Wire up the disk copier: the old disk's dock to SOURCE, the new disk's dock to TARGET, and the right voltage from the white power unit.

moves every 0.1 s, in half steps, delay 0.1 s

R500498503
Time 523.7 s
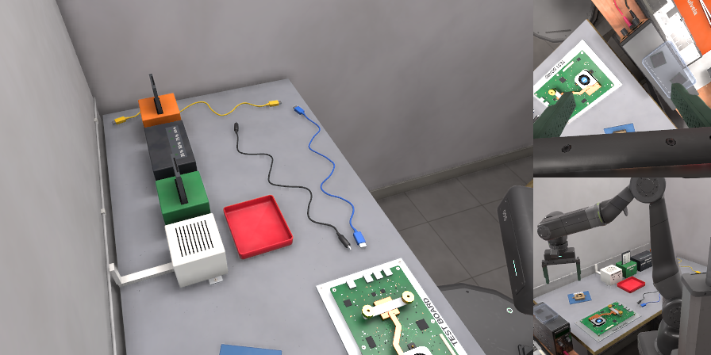C546 R573597271500600500475500403110e631501333

B501498500
B505494500
B511487500
R499500504 B516481500
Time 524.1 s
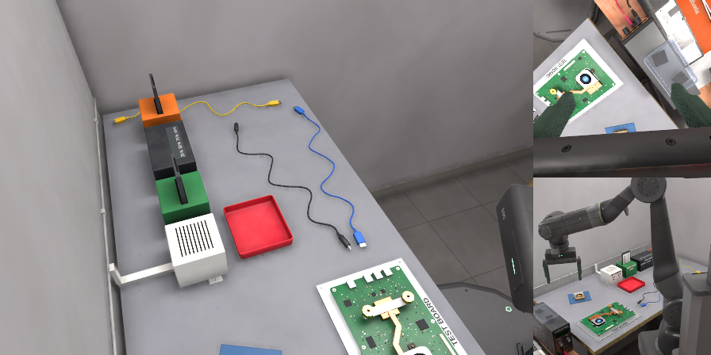C546 R571597274500600500475500403110e629501336

B521475499
B525469499
B529464500
B533460500
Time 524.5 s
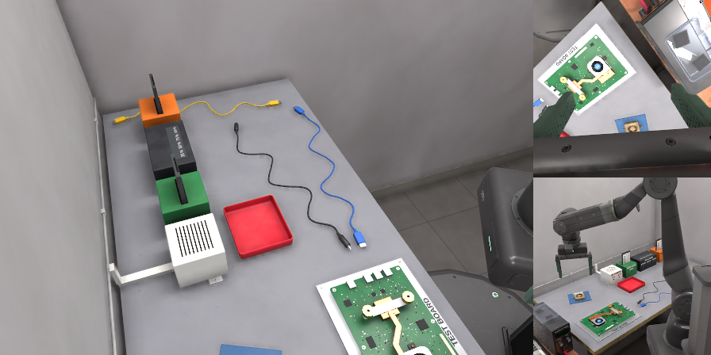C546 R564597290500600500475500403110e622501352

B536456499
B539452499
B541449499
B543448499
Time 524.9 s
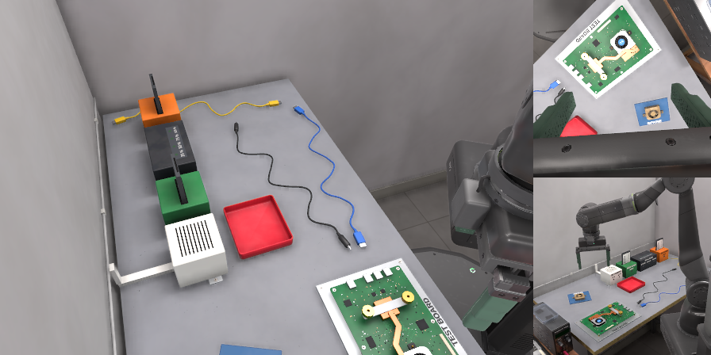C546 R554597311500600500475500403110e614501369

B543447499
B544447500
B544447500
B543448499
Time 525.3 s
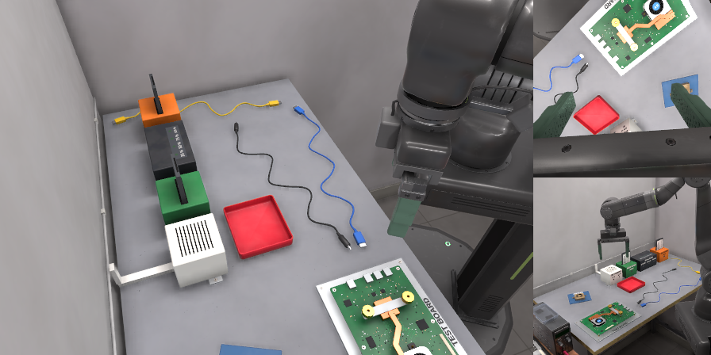C546 R539597343500600500475500403110e598501404

B541449499
B538452499
B536456500
B533460500
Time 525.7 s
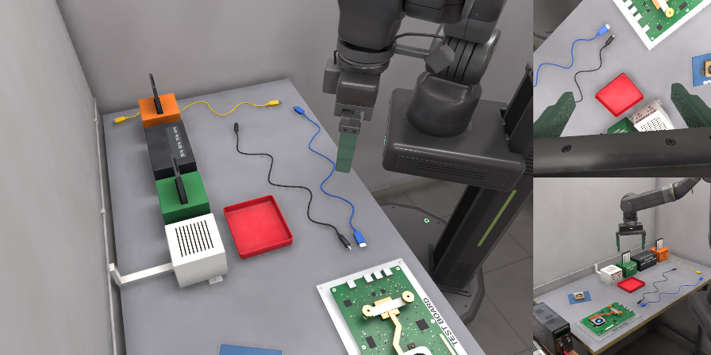C546 R528597368500600500474500403110e586501429

B529464499
B525469499
B521475500
B516481500
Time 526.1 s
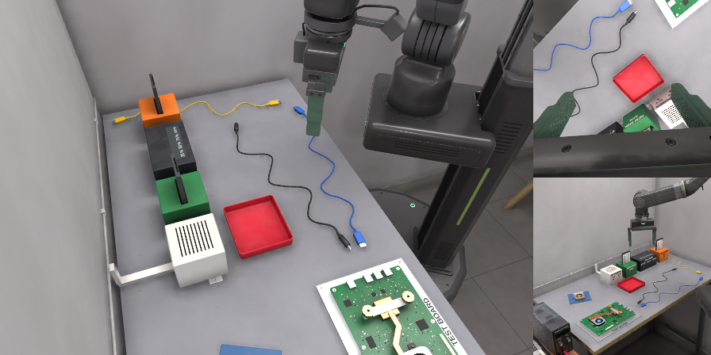C546 R520597385500600500474500403110e579501446

B511487500
B505493500
hold
hold
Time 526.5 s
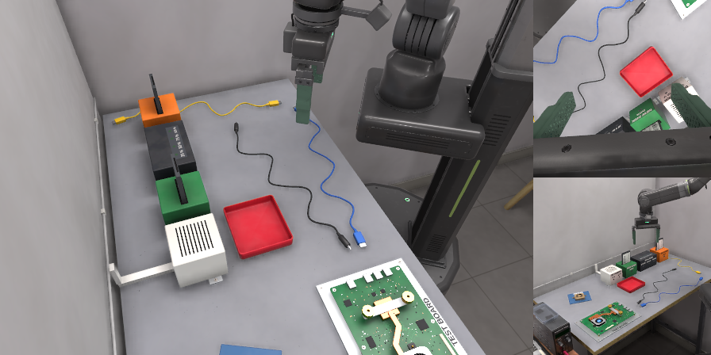C546 R518597389500600500474500403110e577501450

hold
hold
hold
R493502513500498500460
R484506526500494500460
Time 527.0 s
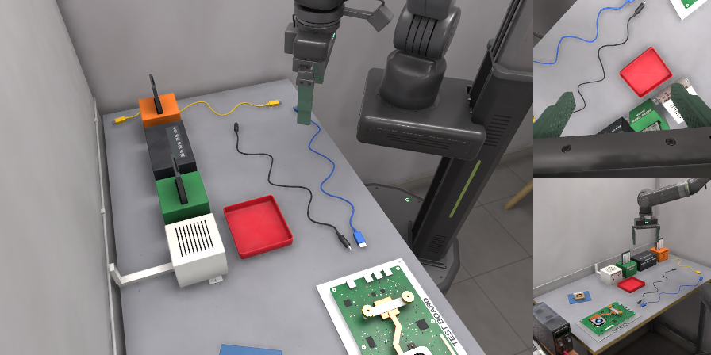C546 R518597389500600500474500403110e577501450

R470514546501490501460
R458520565501484501500
R447524579501480501460
R443526587503480503472
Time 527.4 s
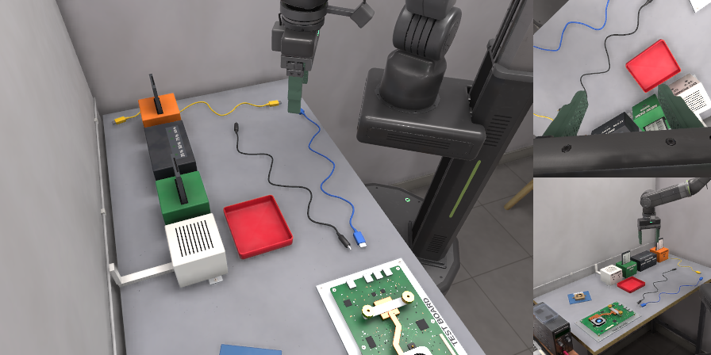C546 R511600400500600501484501401060e574501453

R442528588503480503500
R441528590503480503500
R441526590503478503500
R442526588503478503500
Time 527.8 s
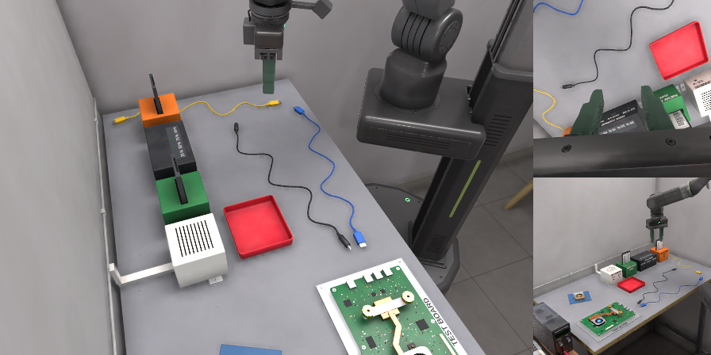C546 R497607420498600502500502400042e569501456

R442528588503480503500
R442528588503480503500
R441528590503478503500
R439526588503478503500
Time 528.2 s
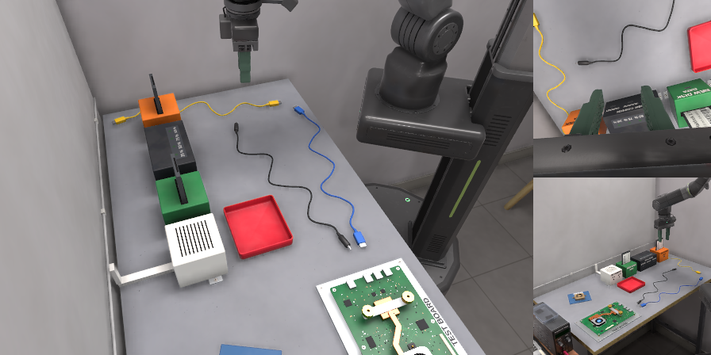C546 R485613439496600503516504401042e560503458

R440526587504478504500
R443526587503478506500
R443528587502480504500
R440528587503480503500
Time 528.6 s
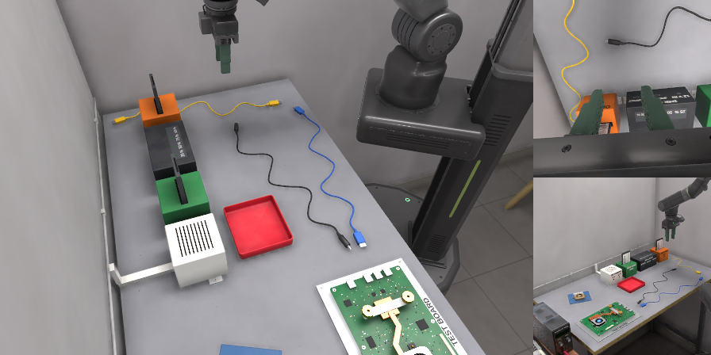C546 R471619459493600504533506406042e548507462

R438528584503480503500
R433524580502480504500
R423522565502482504500
R411520545500484503500
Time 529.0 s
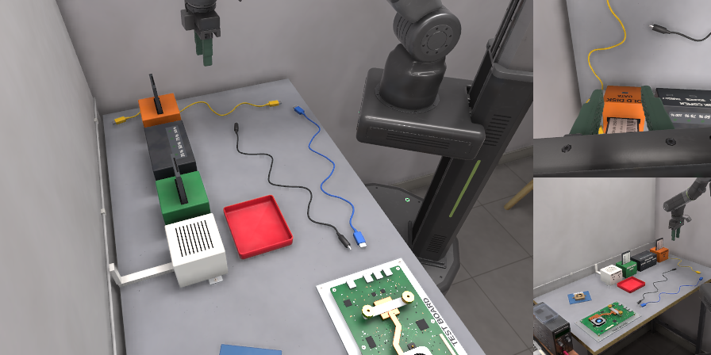C546 R457625477491600504546507412042e535514468

R400514519501488501500
R397506496501494501500
R399502476
R401500468500498503500
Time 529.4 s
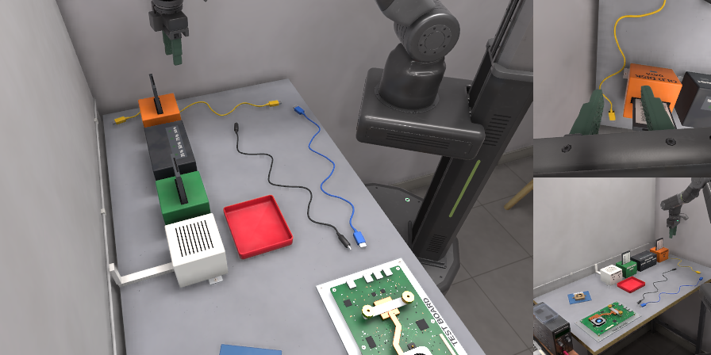C546 R434628480491599503553508415042e518527467

R400498464
R401502465
R408520469
R418542473
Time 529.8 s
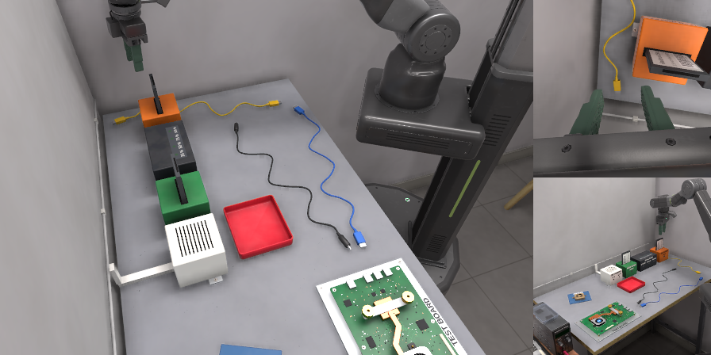C546 R412629472490599503553508416042e504544463

R444570483
R467590494
R482592502
R489584503
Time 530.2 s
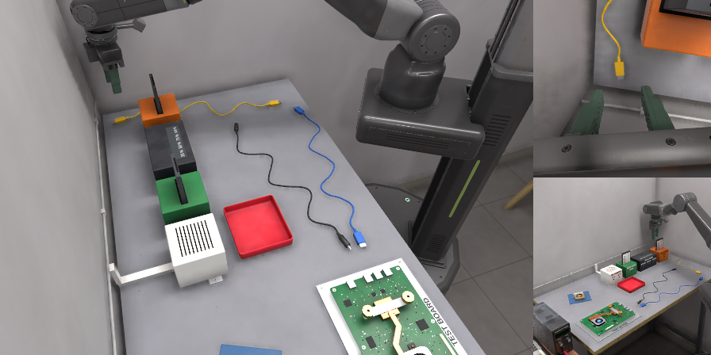C546 R400646469490599503553508416042e494562461

R492560503
R496536502
R501516501
hold
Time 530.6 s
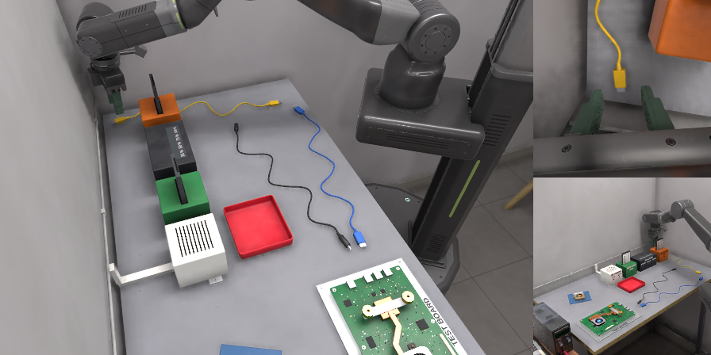C546 R398659469490599503553508416042e491568461

hold
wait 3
R504496501
hold
R503496503
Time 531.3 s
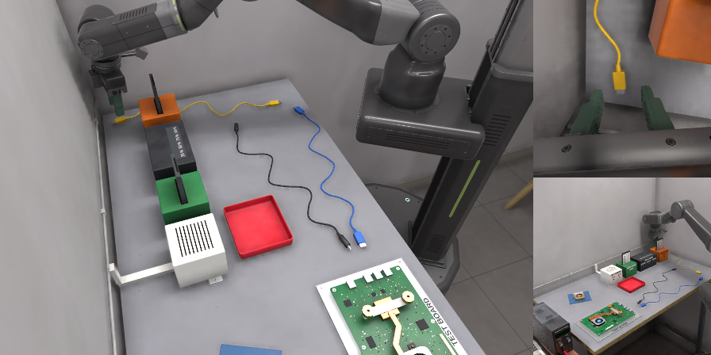C546 R399659469489599503553508416042e492567461

hold
hold
R503506500
R503516500
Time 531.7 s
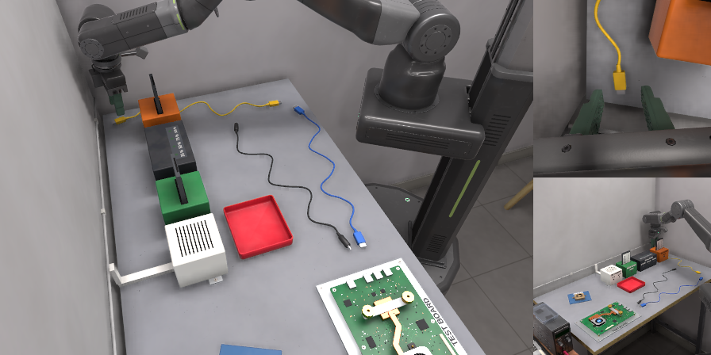C546 R399659469489599503553509416042e492567461

R501528499
R501534499
R503532500
R503526500
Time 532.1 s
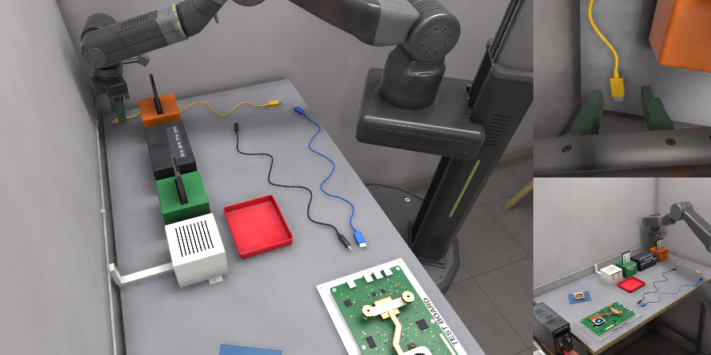C546 R399665469489599503553508416042e490571461

R503520500
R501514501500500500460
R501508501500500500460
R503504503500500500460
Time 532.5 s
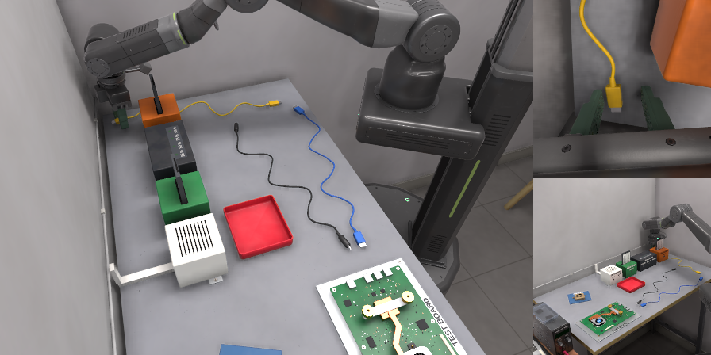C546 R399670469490599503553508416042e489574461

hold
R502502504501500501478
hold
hold
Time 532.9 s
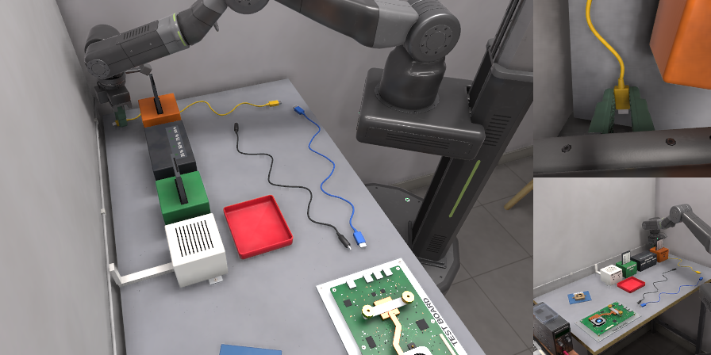C546 R399670468489599504553509416016e489574461

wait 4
R503490503
R504474501
R506444500
R510420498
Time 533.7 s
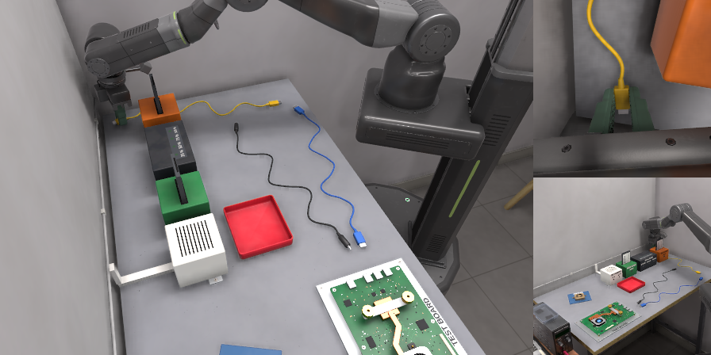C546 R399668469489599504553509416016e490572461

R513406501
R514400500499502499500
R518396501
R526400505
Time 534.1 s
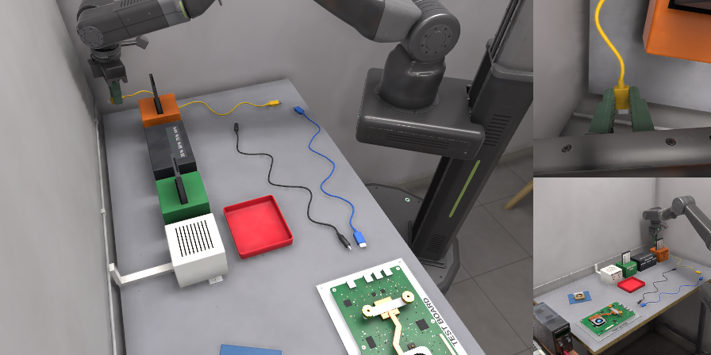C546 R401646468489599504553509415016e497556461

R547416514
R569436523
R587462530
R596484535
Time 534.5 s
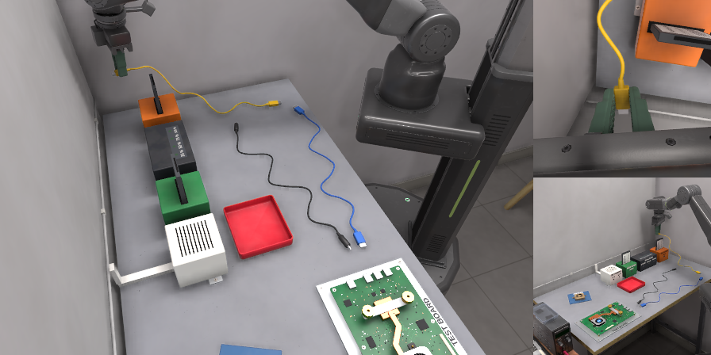C546 R413629472489599503553509415016e509537464

R600494536
R599498535
R599504532500502497500
R600512528500504497500
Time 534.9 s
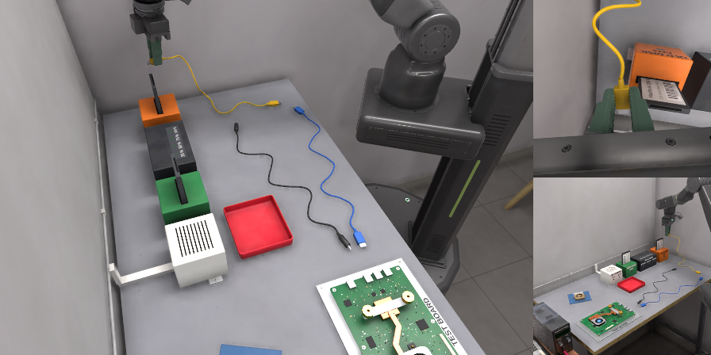C546 R435629479489599503553509415016e522523468

R592532515499508499500
R581552499496512499500
R559570478494516497500
R536580465493518496500
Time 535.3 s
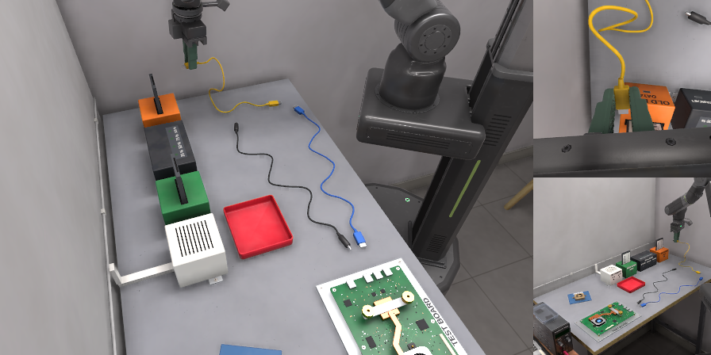C546 R453638481491600502546506412016e527519468

R513580460493516496500
R496572463494512497500
R482560469496510499500
R474548475
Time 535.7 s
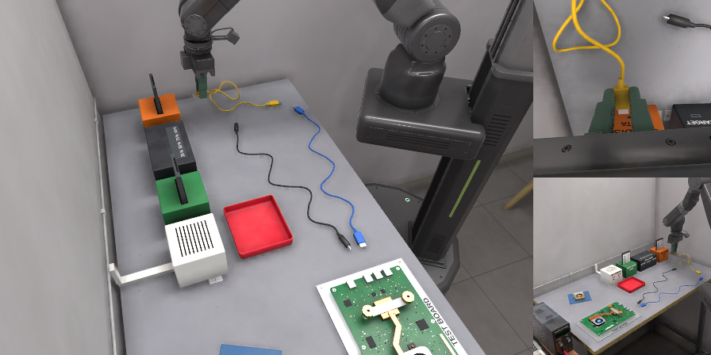C546 R455653473493600499537501407016e520525465

R473532482499504501500
R480518489
R490506496
hold
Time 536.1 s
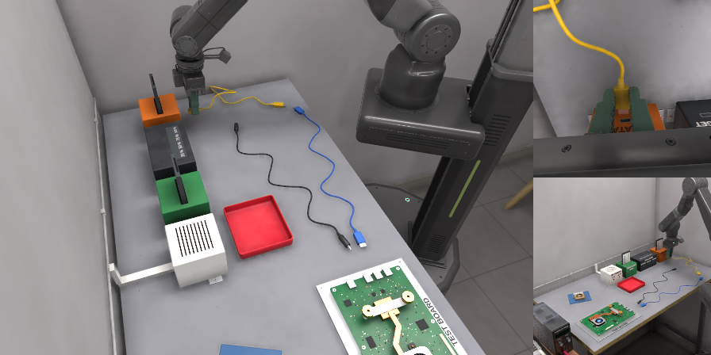C546 R449662469493600498533500406016e513532462

hold
hold
hold
R496500499
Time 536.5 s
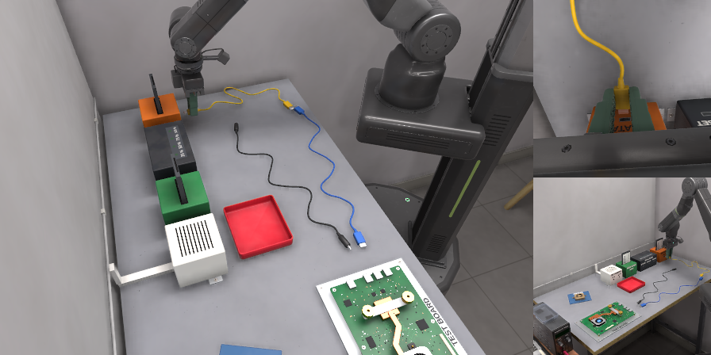C546 R449661469493600498534500406016e513532462

R487500496
R483500492
R481500494
R481498494
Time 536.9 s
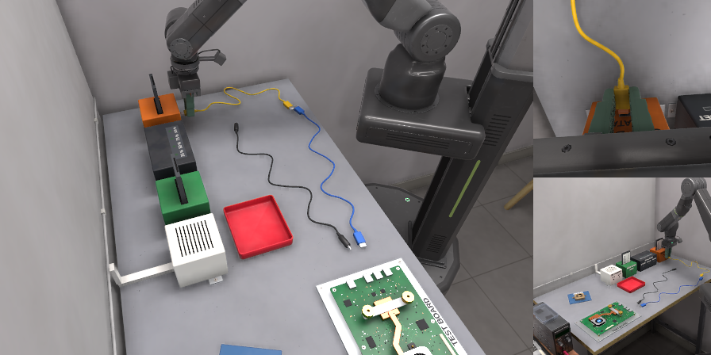C546 R446662468493600498534500406016e512534462

R477494492499500504500
R477494492497500506500
R477494492
R476494494499500507500
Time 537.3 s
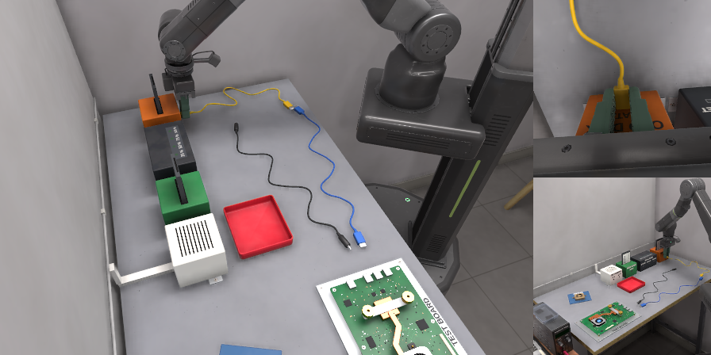C546 R444662467494600497534499406016e510536461

R476494494
hold
hold
R484494496499500507500
R491494497
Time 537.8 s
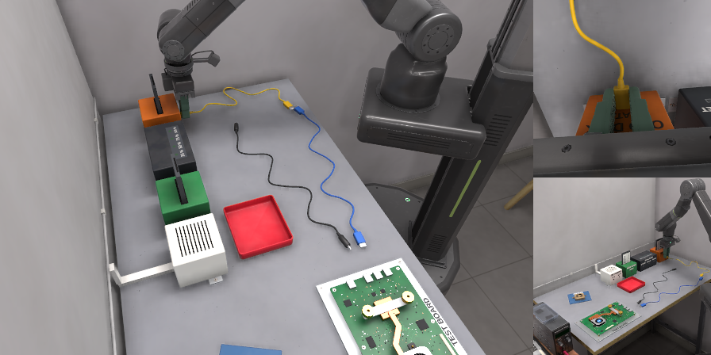C546 R444662467495600498534500406016e510536461

R500494500499500504500
R506496503
R507496504500500500500
hold
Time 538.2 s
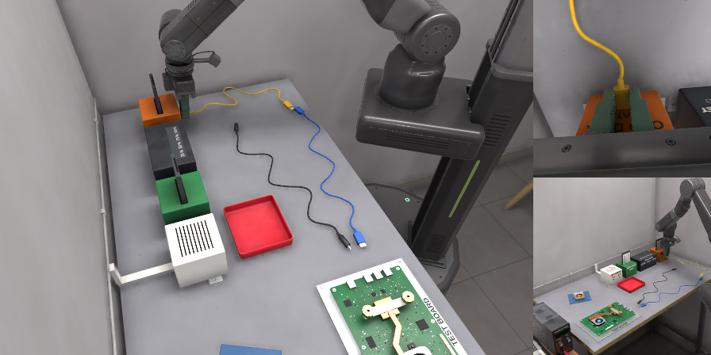C546 R444662467494600497534500406016e510535462

hold
R500496500
R496496499500500500514
R496496499
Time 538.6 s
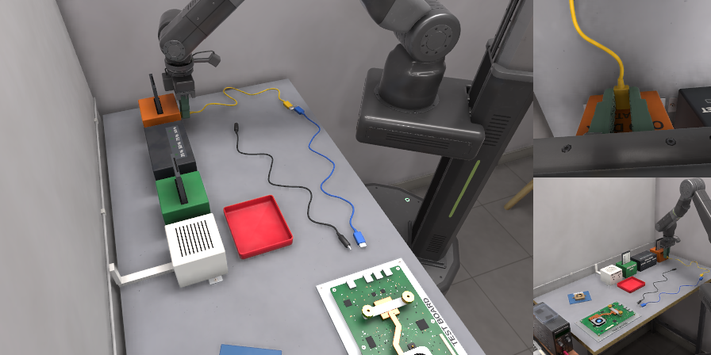C546 R444662467494600498534500406016e510536461

hold
hold
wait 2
R503496500
R506486503
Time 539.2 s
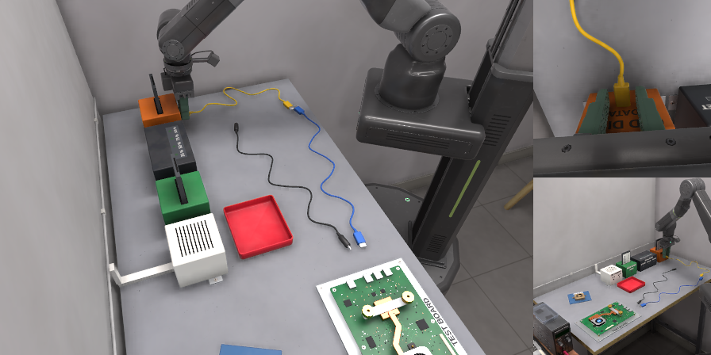C546 R443662467494600498534500406030e510536461

R514472505500500500505
R529456510500494500500
R543450516500484500500
R561466519500464500500
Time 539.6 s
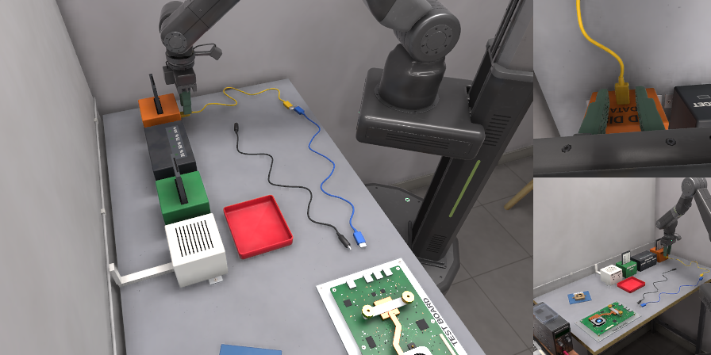C546 R448655468494600497537500407034e517528463

R579490524501446499500
R593506530503432497500
R601510532503422497500
R604510532503420497500
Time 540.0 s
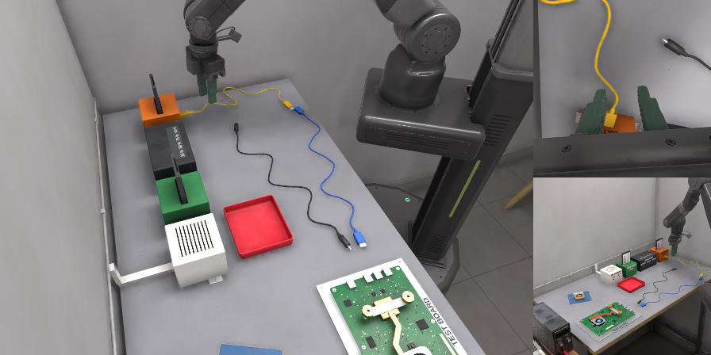C546 R466653474496600496573500432035e525521466

R606510531503420497500
R606512533503418500500
R604512535503418500500
R601510532504420498500
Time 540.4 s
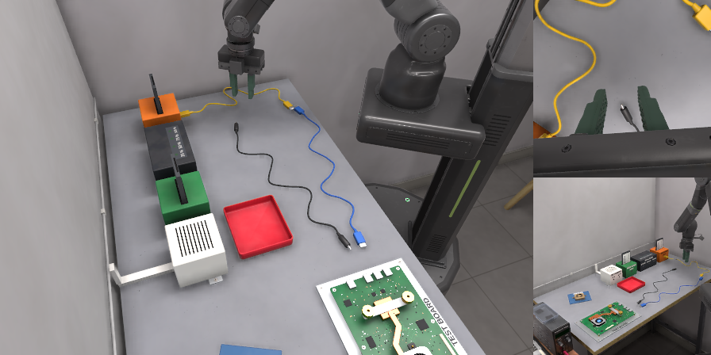C546 R489656481499600497599500488035e532515470

R599510529504424498500
R586508526503434500500
R570508522501448501500
R547506514501464501500
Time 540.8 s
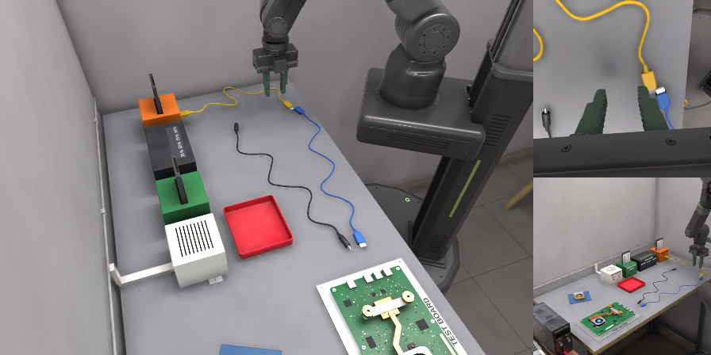C546 R509658487500600499591500540035e537513472

R527502509501478499500
R513500504501490499500
hold
R503500500500500500500
